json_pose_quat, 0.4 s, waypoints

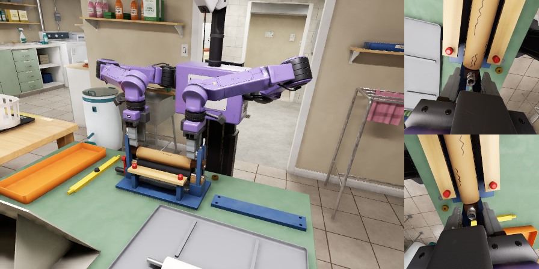R 494 -131 183, 0 0 -100, 100 6 0, 43. L 480 92 181, 0 0 -100, -100 -6 0, 44. Base. Camera 1192 385 586, -86 -32 -40, -37 93 6
{"right": {"position": [0.494, -0.131, 0.183], "rotation": [0.001, 0.686, 0.728, -0.001], "gripper": 0.043}, "left": {"position": [0.480, 0.092, 0.181], "rotation": [0.001, 0.728, -0.686, -0.002], "gripper": 0.044}, "base": [0.000, 0.000, 0.000]}

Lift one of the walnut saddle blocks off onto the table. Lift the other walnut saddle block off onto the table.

{"right": {"position": [0.493, -0.132, 0.161], "rotation": [0.002, 0.687, 0.727, 0.001]}, "left": {"position": [0.480, 0.093, 0.159]}}
